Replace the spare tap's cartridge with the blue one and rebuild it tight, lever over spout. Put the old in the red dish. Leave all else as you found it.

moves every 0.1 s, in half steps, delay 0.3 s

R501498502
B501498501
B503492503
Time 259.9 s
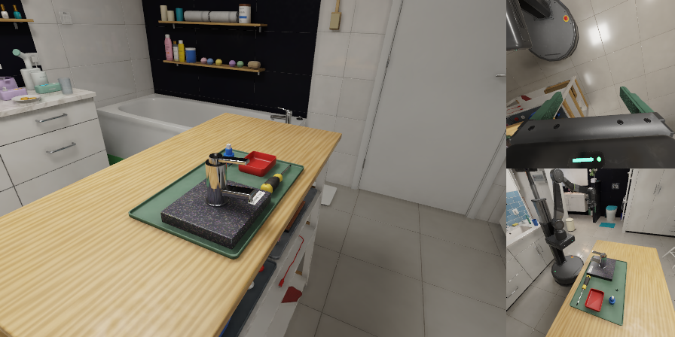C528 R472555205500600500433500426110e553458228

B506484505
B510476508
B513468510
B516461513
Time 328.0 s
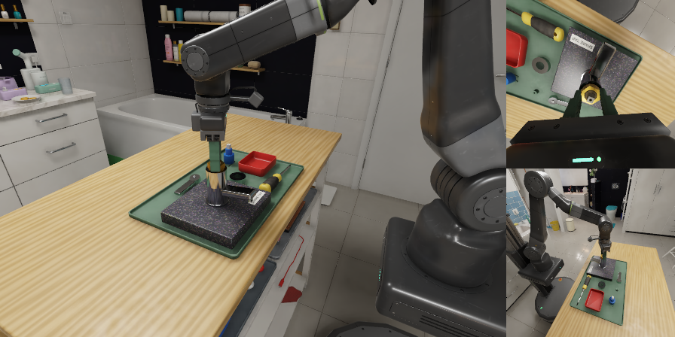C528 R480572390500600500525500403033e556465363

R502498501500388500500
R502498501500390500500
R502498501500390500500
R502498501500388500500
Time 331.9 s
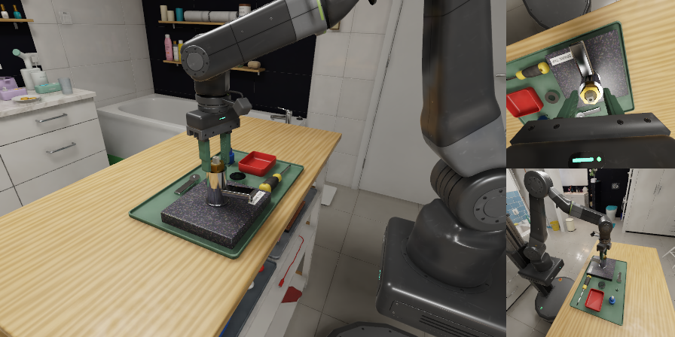C528 R480572390500600500428500431047e556465363

R503498499500618500500
R503498499500618500500
R503500499500608500460
R503500499500568500460
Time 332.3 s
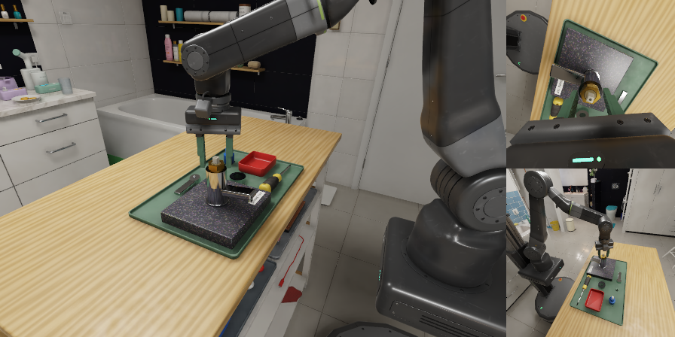C528 R481571390500600500402500521047e556465363

R503498499500524500460
hold
R502498501500500500460
R503498499500500500490
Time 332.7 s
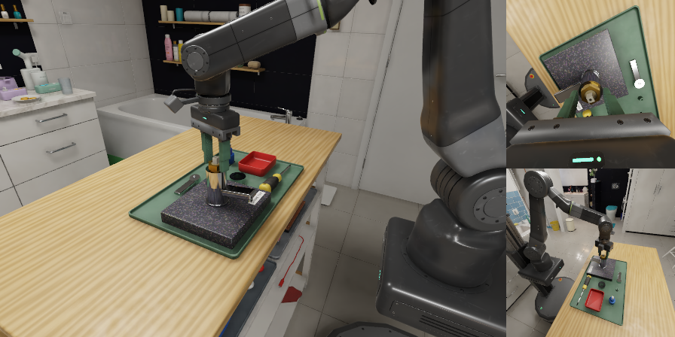C528 R481572390500600500433500574047e556465363

R503498499500500500490
R503498499500500500490
hold
hold
hold
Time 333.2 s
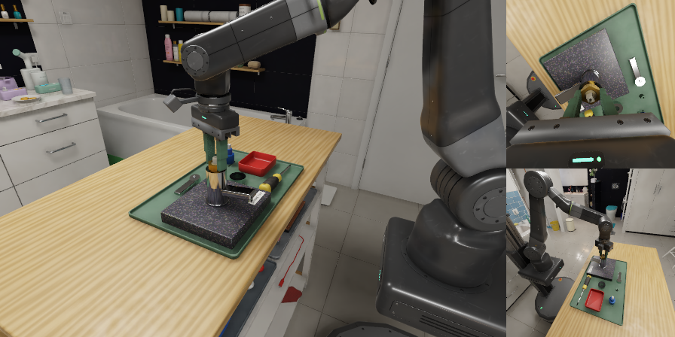C528 R481571390500600500434500575033e556465363

hold
R502498501500452500500
R502498501500402500500
R502498501500384500500
R503498499500384500500
R503498499500384500500
R503498499500384500500
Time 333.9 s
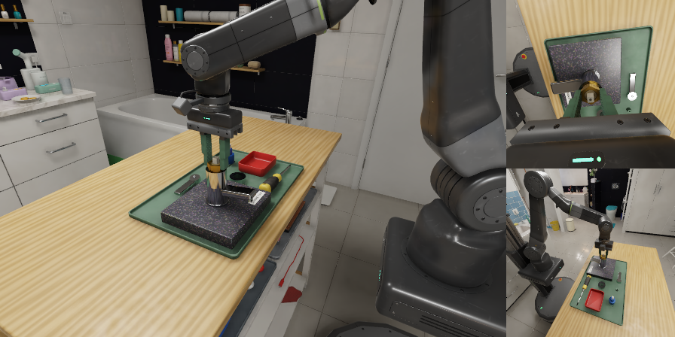C528 R481571390500600500404500527033e556465363

R503498499500384500500
R503498499500382500500
R503498499500382500500
R503498499500384500500
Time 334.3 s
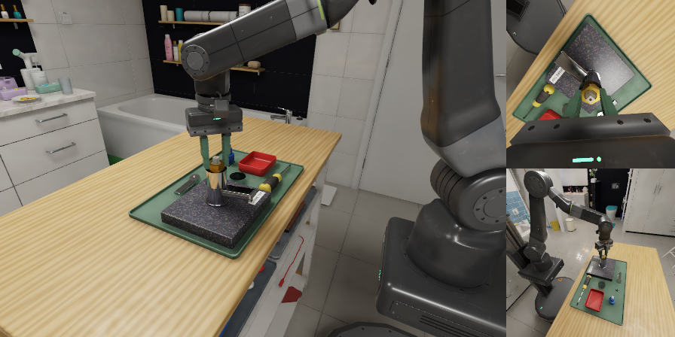C528 R480571390500600500411500454033e556465363

R503498499500384500500
R503498499500382500500
R503498499500382500500
R502498501500384500500
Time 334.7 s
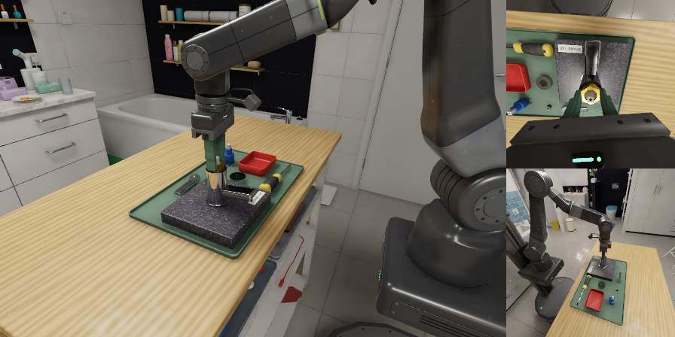C528 R480571390500600500489500401033e556465363

R502498501500384500500
R502498501500384500500
R502498501500384500500
R502498501500382500500
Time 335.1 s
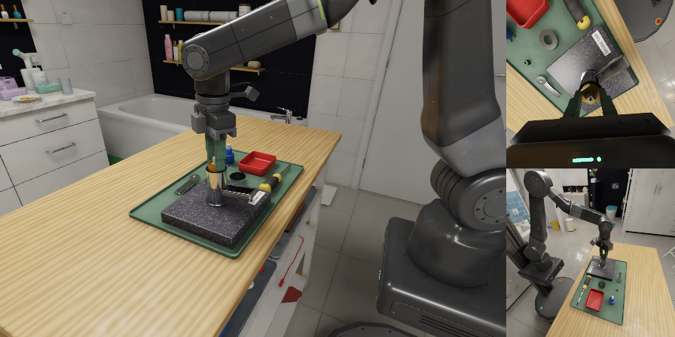C528 R480571390500600500561500421033e556465363

R502498501500382500500
R502498501500384500500
R502498501500384500500
R502498501500382500500
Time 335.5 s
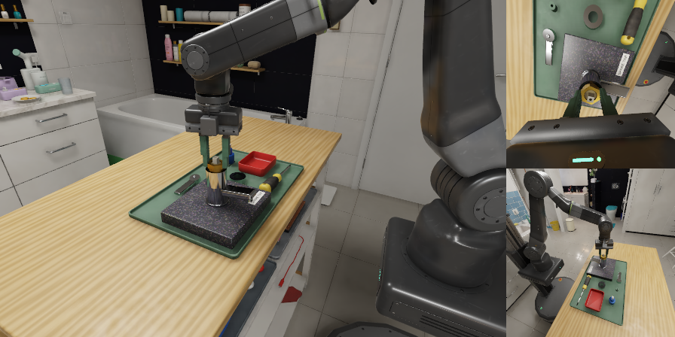C528 R480571390500600500600500496033e556465363

R502498501500382500500
R502498501500392500514
R502498501500432500500
hold
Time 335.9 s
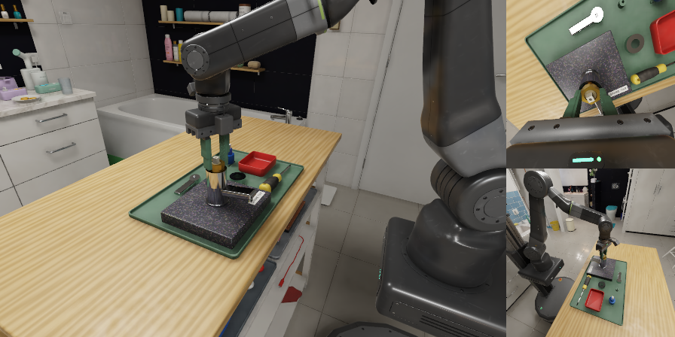C528 R481571390500600500559500581033e556465363

R502498501500496500500
R503500499
hold
hold
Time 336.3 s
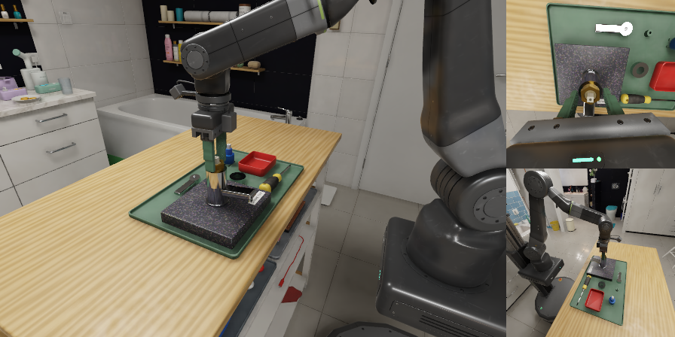C528 R480571390500600500532500595047e556465363

hold
R503498499500548500500
R503498499500598500500
R503498499500616500500
R502498501500616500500
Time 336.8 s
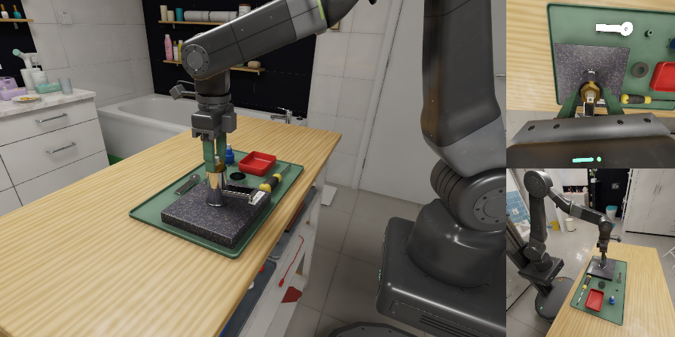C528 R480571390500600500536500593047e556465363

R502498501500616500500
R503498499500616500500
R503498499500616500500
R503498499500618500500
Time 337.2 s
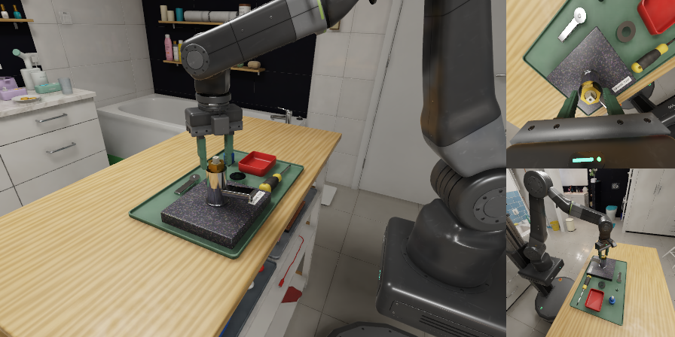C528 R480571390500600500594500535047e556465363

R503500499500618500500
R503500499500616500500
R502498501500616500500
R502498501500616500500
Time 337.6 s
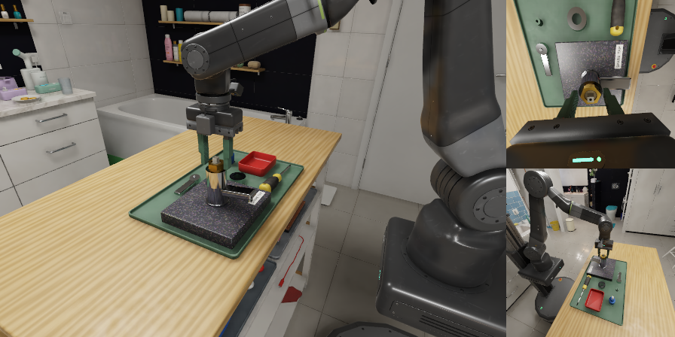C528 R481571390500600500581500441047e556465363

R503498499500616500500
R503498499500616500500
R503498499500616500500
R503498499500618500500
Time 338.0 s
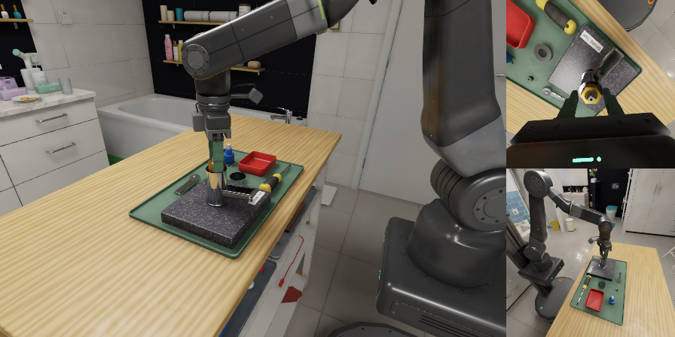C528 R481571390500600500518500402047e556465363

R501500498500618500500
R500500500500616500500
R502498501499616502500
R503498499499616502500
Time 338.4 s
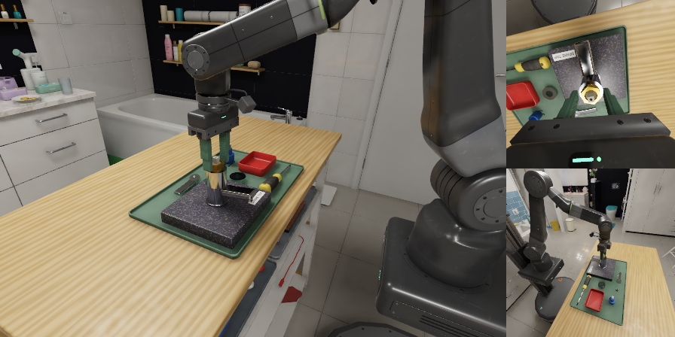C528 R481571390500600500428500431047e556465363

R503498499500616500500
R503498499500616500500
R503498499500618500500
R503498499500610500460
